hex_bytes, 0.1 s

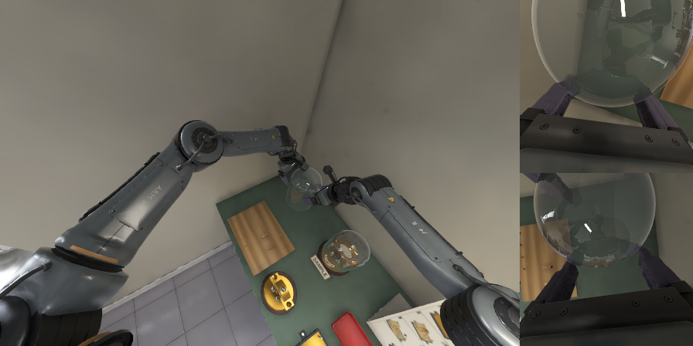R 233 656 360, -26 87 42, 85 0 53, 94. L 162 664 470, 36 93 -1, -81 31 -50, 94. Base. Camera 880, 0 81 59, 100 0 0

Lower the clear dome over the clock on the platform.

8008008008008008000008008008008008008000007E57F9806
